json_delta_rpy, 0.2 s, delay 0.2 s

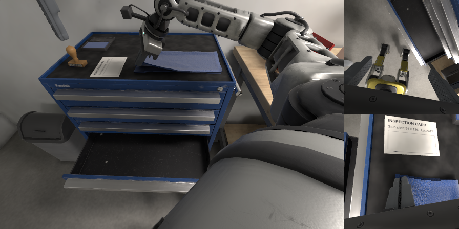R 537 -302 1002, 49 27 -83, 80 -51 31, 2. L 340 -27 1197, 0 0 -100, 0 -100 0, 110. Camera 98 -54 1258, 49 -46 -74, -68 -73 0

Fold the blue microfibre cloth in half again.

{"right": {"position": {"x": 0.1, "y": -0.2, "z": -0.3}, "grip": 0.00}}
